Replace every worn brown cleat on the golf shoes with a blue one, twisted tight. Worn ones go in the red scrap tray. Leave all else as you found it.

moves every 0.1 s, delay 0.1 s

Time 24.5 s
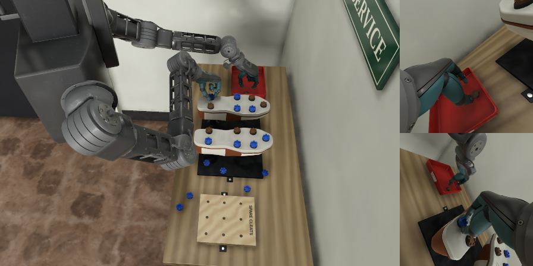C552 R504735483516596477594493535008t511528624i516558624m507545562r490543556e474701395 L547758522500600500401500517022t515478624i515427625m507456574r490460566e434694530

R505500504500524499500i502488496e508479526
R505500504500515499500t511522493e505485517
Re502492508
Rt514523493i500492497
Rt514523493
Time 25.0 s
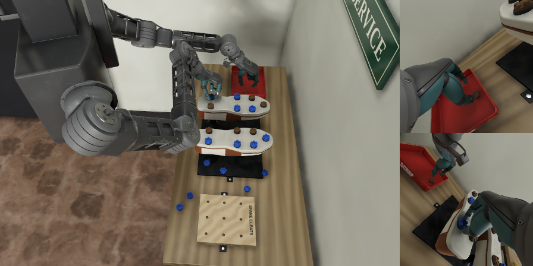C552 R504735482509596473599493507006t507528623i517555623m507545562r490543556e476695402 L546757521500600500401500517022t515478624i515427625m507456574r490460566e434694531

Rt515523493
R502499504501500499500t516523493
Ri501493498
L502499502
Rt517524492 L502498503
Rt516525492i501491497
hold
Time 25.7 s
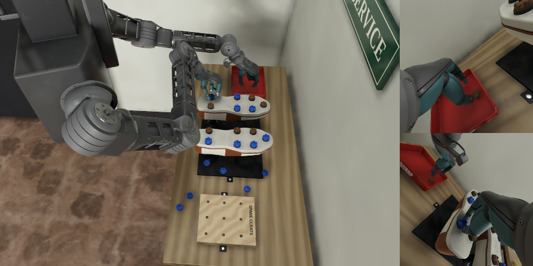C552 R504735482509596473599493507006t509530623i516556623m507545562r490543556e476695402 L547757521500600500401500517022t515478624i515427625m507456574r490460566e434694531

Rt516524492 L502499502
hold
R503499506t510514497i501495498
Rt501501500i500499500e504495503
R503498507t500498500i500502500
Rt501497500i499504500e507493502
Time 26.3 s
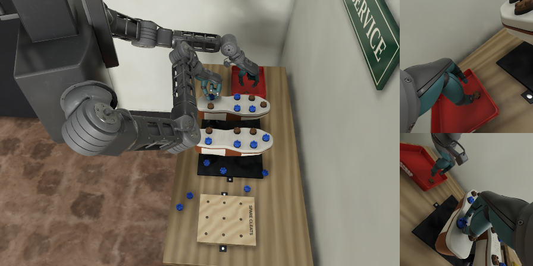C552 R505735483509596473599492507009t507526624i516556624m507545562r490543556e477694402 L547757522500600500401500517022t515478624i515427625m507456574r490460566e435694531

R501497504501497500500t504495500i500510501m500500502r500499502e511493498
R499496501502491501500t507496500i499511501m500499505r500499505e517492489
R499496501504484502500t510497500i500509501m500499508r500499505e523491479
R498497500506477503500t509500500i499505501m500499507r500499505e529489470
R497498499507471504500t507502500m499500506r500499504
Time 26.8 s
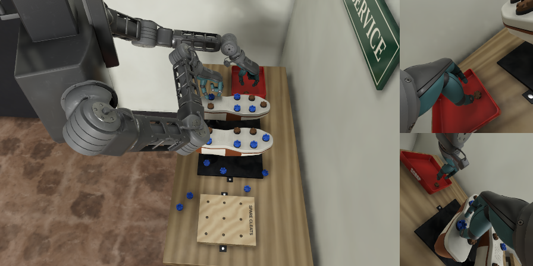C552 R505733483512597480596494526022t514519624i515570625m507543570r490542562e486690395 L547757522500600500401500517022t515478624i515427625m507456574r490460566e435694531

R497498498507467506500t506503500i500502500r500498504e524495457
R496499499507465507500t503503500i500501500r500499503
R497501498506464508500t499502500m500500502
R498501499505465508500t496501500m500500501
R499502499504470508500
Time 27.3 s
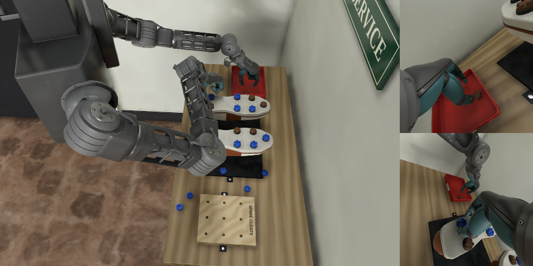C552 R503734483507600496566498575020t517522624i515572625m506543574r490540566e495688375 L547757522500600500401500517022t515478624i515427625m507456574r490460566e435694531

R499502500503477506500
R500502500502484505500
R500502500501489503500
hold
R499501500500498501500t500504500i500495500
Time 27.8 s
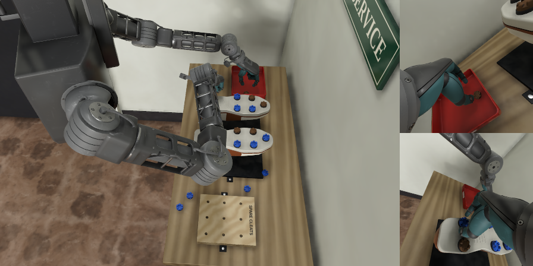C552 R503734483501600500544500590020t515522624i515572625m506543574r490540566e498686369 L547757522500600500401500517022t515478624i515427625m507456574r490460566e435694531

hold
Ri500495500
Rt500503500i500495500
Rt499503500i500495500
Rt499503500i500494500
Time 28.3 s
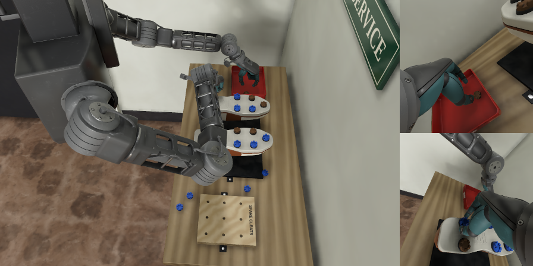C552 R502734483500600500544500590012t515527624i515565626m506543574r490540566e498686369 L547757522500600500401500517022t515478624i515427625m507456574r490460566e435694531

Rt500501500i500496499
Rt501509497i502489496m500500498r500500498
Rt502518495i503482493m500500497r500500497
Rt502520493i503479492m500500497
Rt501520494m500500497r500500497
Rm500500497r500500497
R500500500500507500500m500500497
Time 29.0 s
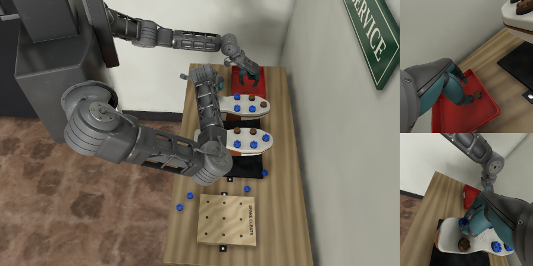C552 R502734483500600500544500590009t515529624i515563625m506544570r490540562e498686370 L547757522500600500401500517022t515478624i515427625m507456574r490460566e435694531

R500500500500521500500m500500497r500500497
R500500500500533500500
R501500499500539500500t504520494m500500497r500501497
R501500499500540500500
R501500498500540499500t508519494m500500497r500501498
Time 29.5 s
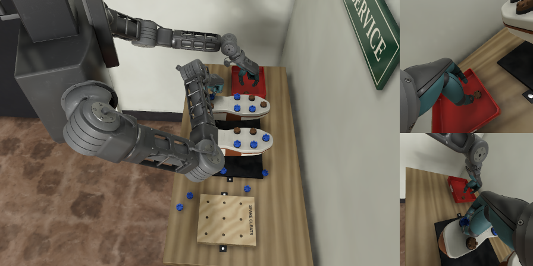C552 R502735484499600501583500556009t511529624i515562625m506544565r490541557e491693377 L547757522500600500401500517022t515478624i515427625m507456574r490460566e435694531

R501500498499536499500
R501500498499529500500
R500500497499520500500t513520494i503481493m500501499r500501499e492501517
Rt516520494
R499500499500503500500
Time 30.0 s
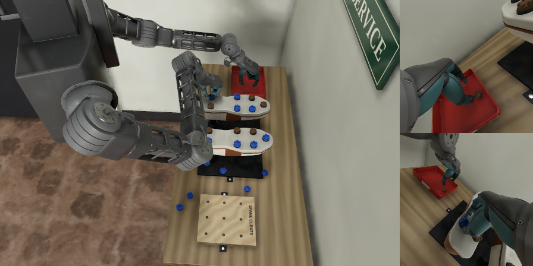C552 R503734483500600500599500517008t509529623i516562625m506545563r490543556e485695387 L547757522500600500401500517022t515478624i515427625m507456574r490460566e435694531

hold
hold
R499499501t512516495i502485495
Rt505506499i501494499
R499498501t500499500i500501500
R499497501
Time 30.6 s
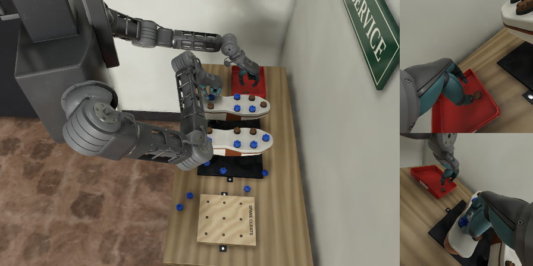C552 R503734483500600500599500517010t509529623i516563625m506545563r490543556e485695387 L547757522500600500401500517022t515478624i515427625m507456574r490460566e435694531

R499494501t501497500i500502500
R500489499t501496500i500503500 L500499499
R503483493t503493501i499507500m500499505r500498504 L500493497500503500500
R506480484t504495501i499507500m500498507r500497506 L500486494500506500500
R511480470t504497501m500499508r500498508 L500480490500509500500
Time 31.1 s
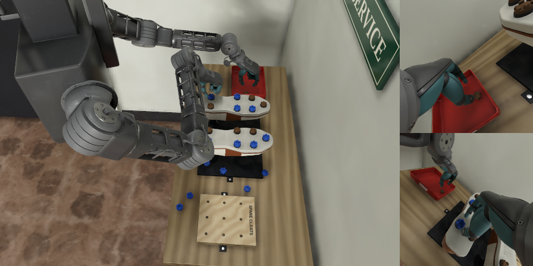C552 R503728481500600501599500516020t511522624i515571626m506543567r490541559e487694385 L547754521500600500402500520022t515478624i515427625m507456574r490460566e434693531

R516484457500501499500t503499500m500500506e513498461 L500478487500511500500
R520488446t502500500m500501504r500500504e513498450 L500476484500513500500
R521491441m500500502e509497444 L500475482500516500500
R521494439500501500500m500500501e504496441 L499475482500518500500
R520497439m500500501e500493439 L499476482499518500500
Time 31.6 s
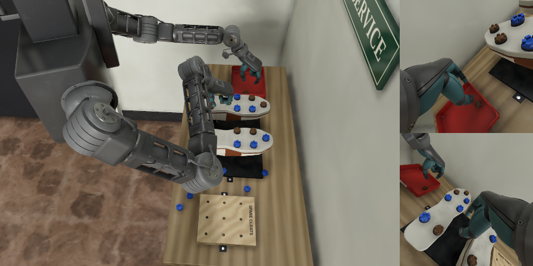C552 R513722455501600501599499515022t515521624i515573626m506543573r490540565e492693360 L547742513500600501410500544022t515478624i515427625m507456574r490460566e436690534

R521500440500501500500e496491439 L499478481499518500500
R521502440500501500500e492488439 L500478480499519500500
R521505440499501499500e488485440 L500479479500519501500
R521509440499501499500e485482441 L500480479500519501500
R521515442500501500500e481480444 L499481478500519500500
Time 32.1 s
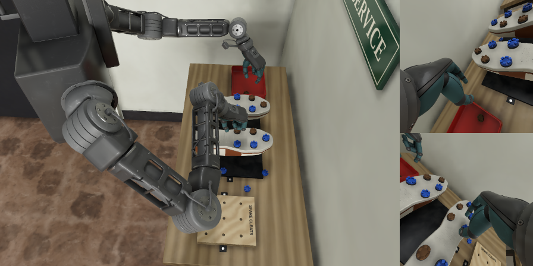C552 R523723424501600501599498514022t515521624i515573626m506543574r490540566e487687329 L546731503500600500429500570022t515478624i515427625m507456574r490460566e442686533

R521521444e479479449 L499482478500519500500
R519530449500501500500e478481458 L499482477500519500500
R518539455500501499500e479486468 L500483476500518501500
R514549466e482495480 L500485473500517501500
R511554475501501499500e486504491 L499488472500516500500
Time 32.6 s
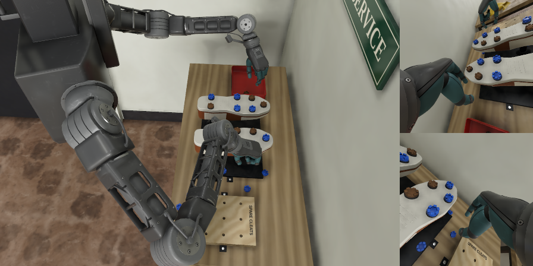C552 R533740400502600501599498512022t515521624i515573626m506543574r490540566e477679310 L546723491500600500455500589022t515478624i515427625m507456574r490460566e450682528

R507552486e491511500 L499492474499514500500
R504544493e494513505 L499495478499510500500
R502532498500501500500e497511507 L500501483500507501500
R501521499 L500503487500505500500
R501511500 L500504493500503500500
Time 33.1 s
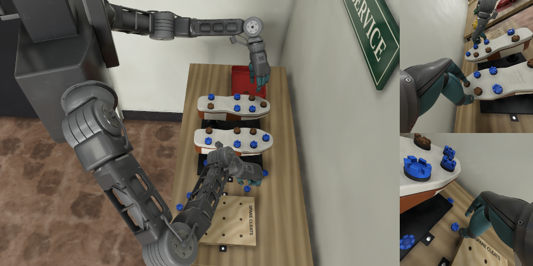C552 R535760396502600502599498510022t515521624i515573626m506543574r490540566e474684312 L546721481500600500471500596022t515478624i515427625m507456574r490460566e455681523

R500505500
L500501500
hold
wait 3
L499501499
hold
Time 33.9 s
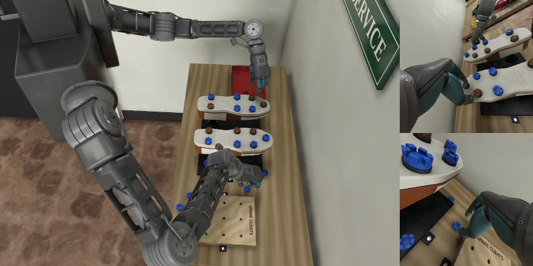C552 R535761396502600502599498510022t515521624i515573626m506543574r490540566e474685312 L546722480500600500472500596022t515478624i515427625m507456574r490460566e455681523

hold
hold
R501506501 L498507500
R501513502 L497514499
R500519503499500501500 L495519499
R500519502t501505500i500495500 L496520499t500496500i500505500
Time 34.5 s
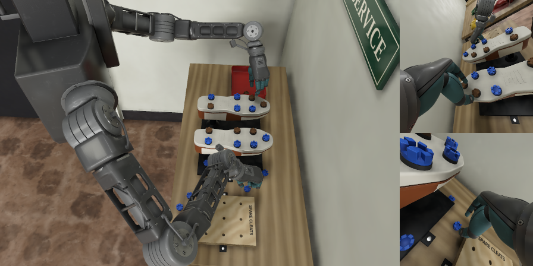C552 R535764396502600502599498510022t515521624i515573626m506543574r490540566e474687314 L545725479500600500472500596022t515478624i515427625m507456574r490460566e454683522

R501517502 L498518499
R501514501t500505500i500494500 L499515499t500496500i500505500
R501510500t500504500i500494500 L500510499t500497500i500505500
R500506500t500504500i500494500 L500507500t500497500i500505500
Rt500504500i500494500 Lt500497500i500505500
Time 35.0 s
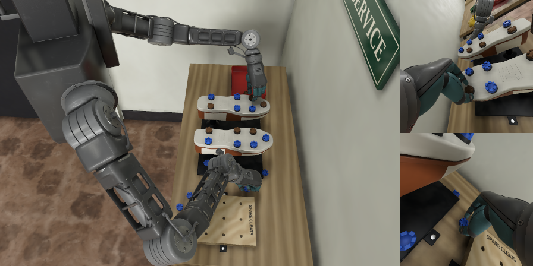C552 R535772397501600501599499510012t515527624i515566626m506543574r490540566e473690316 L544733479500600500472500596013t515474624i515434626m507456574r490460566e453685521

Rt500503499i500495499 Lt500501500i500506500
Rt501512497i502488496m500500498r500501498 Lt501494499i501508498
Rt502520494i503481493m500500497r500500497 Lt501485496i502515495m500500497r500500497
Rt502522493i503480492m500500497r500500497 Lt502478493i503520492
R500500500t502523492i503480492m500500497r500500497 Lm500500497r500500497
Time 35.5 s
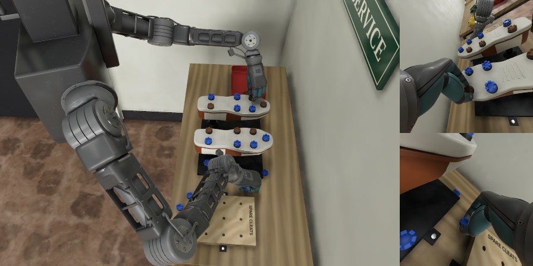C552 R535772397501600501599499510009t515528624i515562625m506544572r490540563e473690316 L544733479500600500472500596010t515472624i515438626m507456572r490459564e453685521

Rm500500497r500500497 Lt502478493i504521492m500500497r500500497
Rm500500497r500500497 L500500501500496500500m500500497
Rt502521493i504479492m500500497r500501497 L501500501500487500500m500500497r500500497
L501500501500480500500
Rm500500497r500501498 L500500501500476500500m500500497r500499497
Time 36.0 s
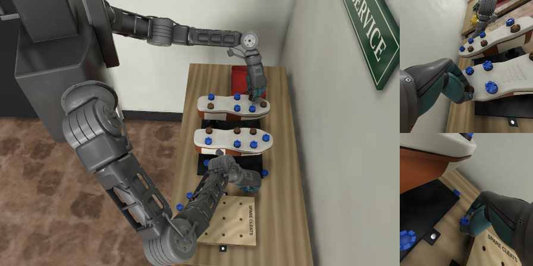C552 R535772397501600501599499510009t515529624i516563625m507544567r490541559e473690316 L544733479500600500462500592010t514472624i517438626m507456568r490459560e450687523

L501500501501475500500
Rm500500497r500501498 L502500501501473500500t506479494m500500497r500499498
R501497501 L502500502501469500500
R501493501 L502500503501463499500t510479494m500499498r500499499
R501486501500498500500m500501499r500501499 L502500503501457499500
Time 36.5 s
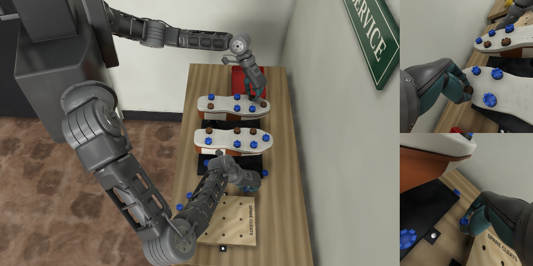C552 R535771397501600501599499510009t515529624i517563625m507544564r490542556e473689316 L544733479499600500424500564009t510471624i518439625m507456564r490458557e442692526

R500481500500496500500 L501500504501452500500
R500474501500493500500 L500501503500448500500
R499465502499490500500 L499501501500443500500
R499456505499486500500e509473485 L499501501501442500500
R500451507500482500500 L499501501501446500500
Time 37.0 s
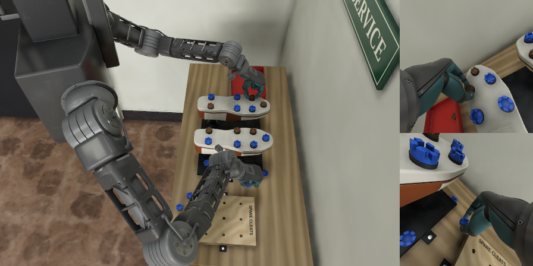C552 R535758397501600501598498522009t515529624i517563625m507545563r490543555e475681310 L544733480500600499402500482010t519471624i517438626m507455563r490457556e440700515

R501449511500479501500t503522493 L499501500501454500500t500479493r500499499e517503466
R501449516500477501500 L499500500501466500500
R501451522500475501500 L500498500501477500500
R502456527500474501500 L500494500
R503460533500474501500 L500489503
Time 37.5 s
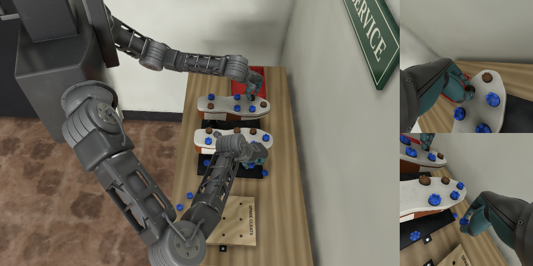C552 R536733405501600501582499557009t515529624i517563625m507545563r490543555e481670307 L544732480500600499431500427010t519472624i517438626m507455563r490457555e446701504

R504466539500474500500 L501486512501503500500
R505472544500473500500t504522493 L502488523500507500500
R505478546500473500500 L503496537500511500500
R506483549500473501500 L504506547500515500500t499479493
R505489550499473501500 L504517552500519500500
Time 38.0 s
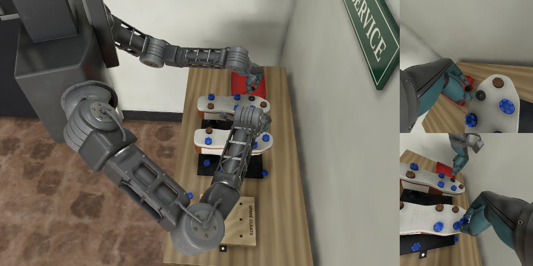C552 R538718425500600501549499587009t516529624i517563625m507545563r490543555e494669322 L545728491500600500424500435010t518471624i517438626m507455563r490457555e443699513

R506493552500473500500 L504524552500522500500
R506496552500474500500 L503530551500523500500
R507499552500475500500e520500556 L504534549499523500500
R507502553500475500500e517498560 L504538546499522500500
R507505553500476499500 L503539542499520500500
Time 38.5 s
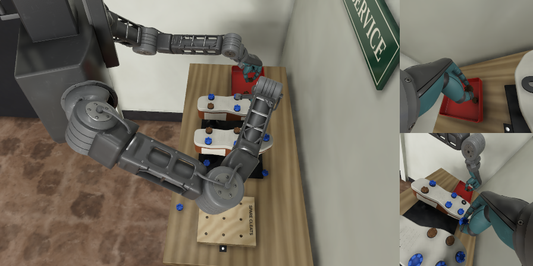C552 R541715452499600500505500600009t516529624i517563625m507545563r490543555e505670350 L547742516499600500405499468010t517471624i517438626m507455563r490457555e434697527

R506508553500478500500 L502537534500516499500
R506510551500481500500 L502532526500512499500
R506512544501484500500 L501524516500508499500e504495502
R505512535501488499500 L501515509500504500500
R504511523500492499500 L500508504
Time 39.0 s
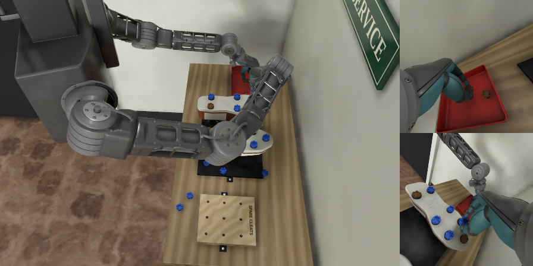C552 R544720477499600500471499596009t516529624i517563625m507545563r490543555e505668382 L549758530500600500401500490010t517471624i517438626m507455563r490457555e435694530

R502510514 L500505500
R501506506500498500500
R501503502
hold
hold
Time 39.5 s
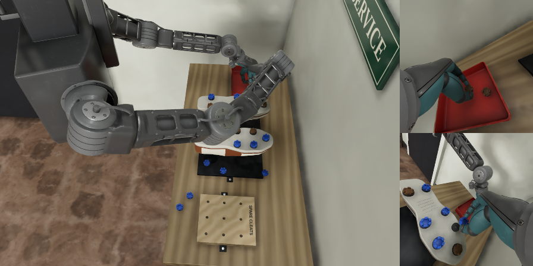C552 R545723482500600500465500594009t516529624i517563625m507545563r490543555e503667390 L549759530500600500400500490010t517471624i517438626m507455563r490457555e435694529

hold
R500507500501500500500 L500506500
R499513499502500501500 L500512500500501500500
R499519498503500502500 L499517500
R499519497504500502500 L500517499
R500517499 L500516500
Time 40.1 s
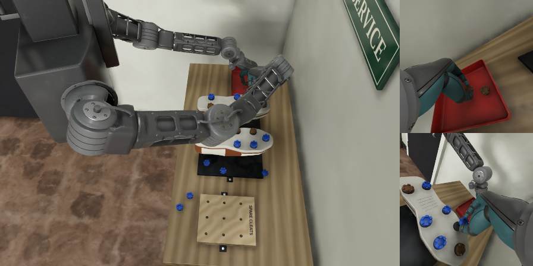C552 R545728481498600503466496594009t516529624i517563625m507545563r490543555e502671389 L548764530500600500400500491010t517471624i517438626m507455563r490457555e436695527

R500513499 L500513500
R500508501 L500508501
R500506500 L500504500t500484495i501516494
R500504500 L501502499t500495499i500506499
R501503499500503500500 Lt500501500i500499500
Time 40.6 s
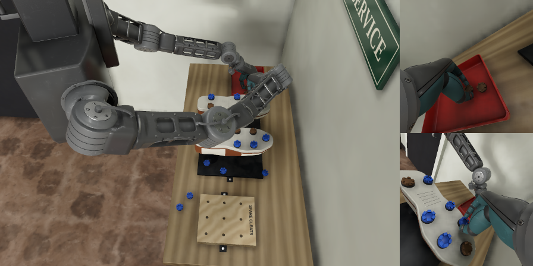C552 R545734481497600505466494594009t516530624i517563625m507545563r490543555e500672391 L549769530500600500400500491010t516472624i516438625m507455563r490457555e437696526

R501502499499516500500 L500500500t500503500i501497500
R501503499499530500500e506511461 Lt500505500i501495500
R500503499500538500500 L500499500t499506500i500492500m500501505r500502504
R499502499501539500500e499516467 Lt499503500i499494500m500502507r500503506
R499502499501539500500e494519478 Lt499500500i499498500m500502508r500502507
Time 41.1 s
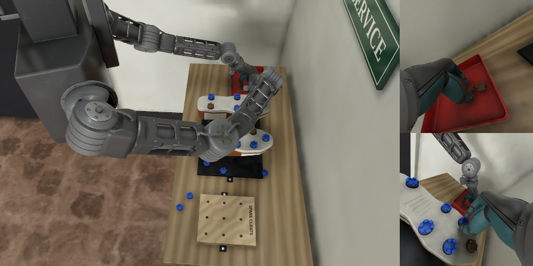C552 R545734481499600505505495600009t517530624i517563625m507545563r490543555e502677376 L549769530500600500400500491020t516478624i516430626m507456566r490458557e437696526

R500502499500540500500 L499498501t499501500i499499500m499500506r500501506
R500502500500540499500 L499496500r500500504
R500502500500540499500 L500495500t500501500r500500503
R500502500500544499500 L500492500m500500501
R500502500500552500500 L500487500m500500501
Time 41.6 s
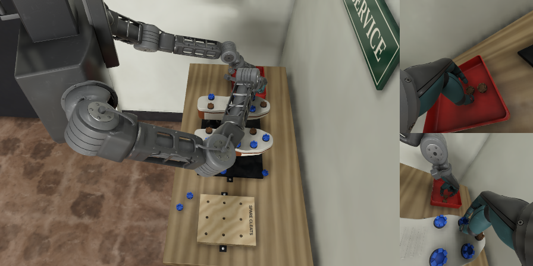C552 R544734481503600504566495575009t516529624i517563625m507545563r490543555e498684375 L549767530500600500400500491022t515479624i515428626m506457573r490459565e437696527

R500502501501556499500 L500482501
R501502501500551499500t505522493i502480493 L500480500
R501502500500543499500e488497540 L500481500
R501502499499536499500t511522493e495486535 L501486499
R500502499499532499500e499480531 L501492500
